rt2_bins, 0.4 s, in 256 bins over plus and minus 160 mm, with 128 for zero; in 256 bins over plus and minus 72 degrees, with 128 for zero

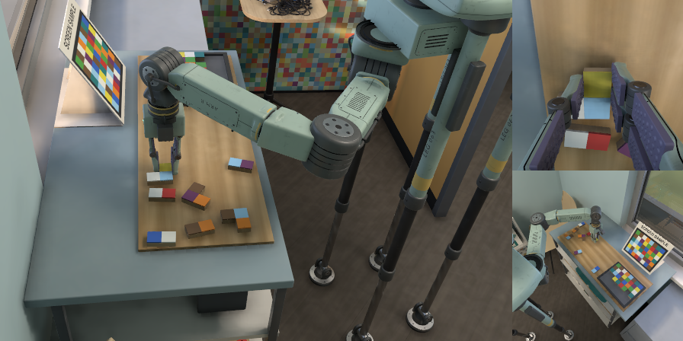R 729 1 37, 0 0 -100, -99 17 0, 27. Base. Camera 943 936 879, -32 -68 -66, -93 35 9

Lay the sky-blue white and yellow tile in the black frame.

0 114 110 153 128 128 113 218 128 128 128
